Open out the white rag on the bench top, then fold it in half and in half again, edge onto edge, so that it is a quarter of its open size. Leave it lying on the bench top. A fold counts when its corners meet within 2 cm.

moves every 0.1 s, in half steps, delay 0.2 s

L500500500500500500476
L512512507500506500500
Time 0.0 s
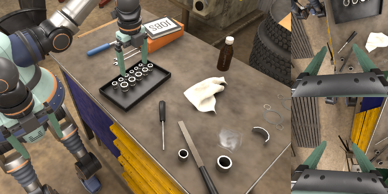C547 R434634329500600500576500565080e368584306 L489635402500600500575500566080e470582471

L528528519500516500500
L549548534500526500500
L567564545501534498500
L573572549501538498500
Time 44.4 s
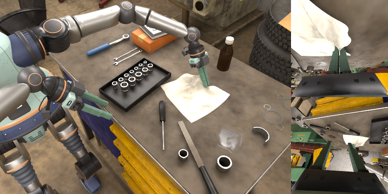C547 R470647368570571514469512594050e382612306 L564696440531587462576502565002e479623477

hold
hold
L484488488510504492500
L466472475519506484500
L454464468526506476500
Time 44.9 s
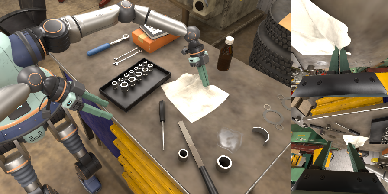C547 R470647368570571514469512594050e382612306 L564695440531587461576502565002e478623477

Re502500501 L448470462531508472500e465492539
L443484459532508470500
L442498456530506469500
L442512456529506471500
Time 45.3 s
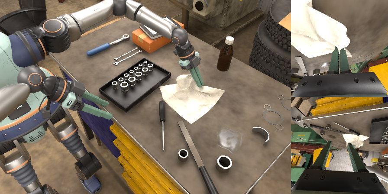C547 R470647368570571514469512594050e382612306 L555689433544586475577478559002e471619486

L444522457525506473500
L452526464518504478500
L462524470513504482500
L480514483
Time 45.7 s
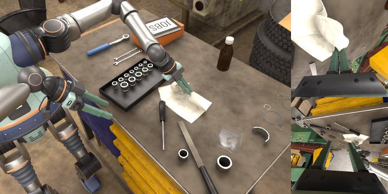C547 R470647368570571514469512594050e382612306 L542691423561579489572451549002e470619487

L492506493502500497500
L500500500
hold
hold
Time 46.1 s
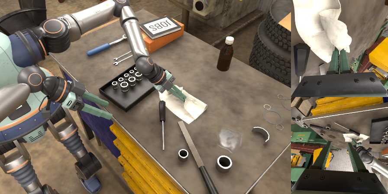C547 R470647368570571514469512594050e382612306 L536694419567574492569443545002e472620485

hold
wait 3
L526494507490498513500
L552486510479496527500
L566482511469494535500
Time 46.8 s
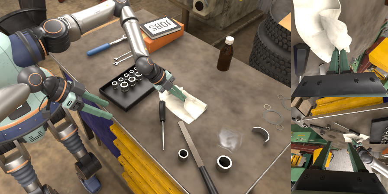C547 R470647368570571514469512594050e382612306 L536694419566575492570444545002e472620485

L569482513465492535500
L574486521465494528500
L576492529464496518500
L574500540465496507500
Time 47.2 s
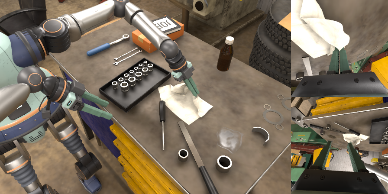C547 R470647368570571514469512594050e382612306 L552690423547585477577473558002e473620484

L572506548468498502500
L567516556479498497500
L562524560489498491500
L549528555497500489500
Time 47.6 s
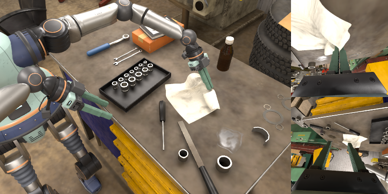C547 R470647368570571514469512594050e382612306 L568691432543580459576492564002e477622479

L535524542500500488500
L520516526
L507506509
hold
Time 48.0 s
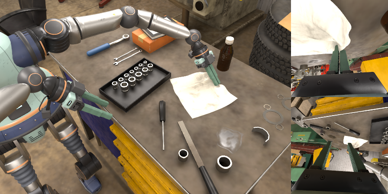C547 R470647368570571514469512594050e382612306 L578697443549576457575488564002e481626473

hold
hold
hold
hold
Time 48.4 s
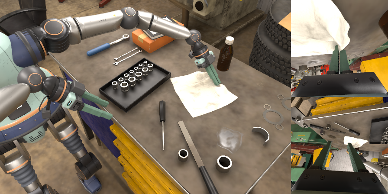C547 R470647368570571514469512594050e382612306 L578697443549576457575488565002e481627472

hold
hold
L502500501503500499514
L509502505512498496500
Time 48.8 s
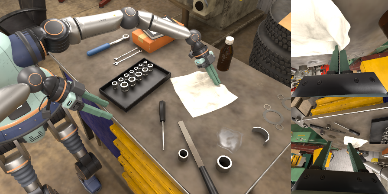C547 R470647368570571514469512594050e382612306 L578697443549576457575488565002e481627472

L518504509524496491520
L528504512533496487500e510490487
L533504515534496486500
L535500516533494485500
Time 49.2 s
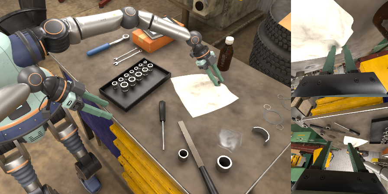C547 R470647368570571514469512594050e382612306 L581697444553578468573476563025e482626472

R500500500 L533496515532492486500
L523474509520494493500
L505454503509496505532
L476444502504498521500
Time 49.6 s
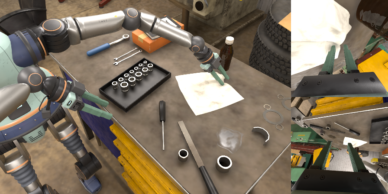C547 R470647368570571514469512594050e382612306 L588696447562577488568455558025e484625467

L447448499504502533500
L420456494505504543500
L400464491505506550500
L394468490503508553500
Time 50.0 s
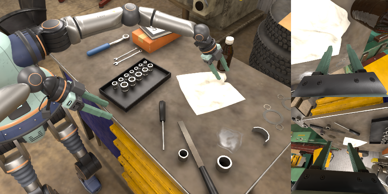C547 R470647368570571514469512594050e382612306 L581685447548587491574464557048e484621469

L397472492504508551500
L417478490503508542500
L441484493500506531500
L470492496501502517500
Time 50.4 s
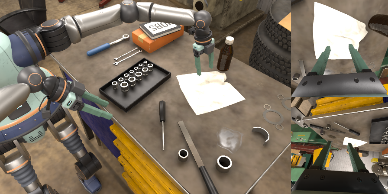C547 R470647368570571514469512594050e382612306 L560678446514599494585491552057e483619470

L489498498500500507500
hold
hold
hold
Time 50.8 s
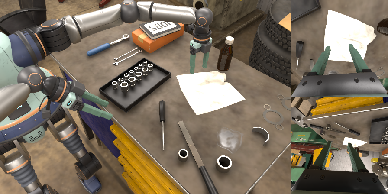C547 R470647368570571514469512594050e382612306 L554676445504600494586500551057e483618469

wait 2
L498502499
hold
L500502500
hold
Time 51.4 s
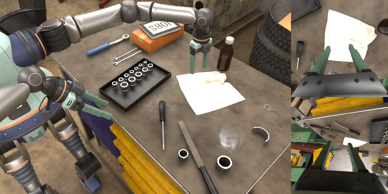C547 R470647368570571514469512594050e382612306 L554677445503600494586500551057e483618469

hold
L516510505499474495490
L532520510496448491500
L540528515496434488500
L544528512495428485500
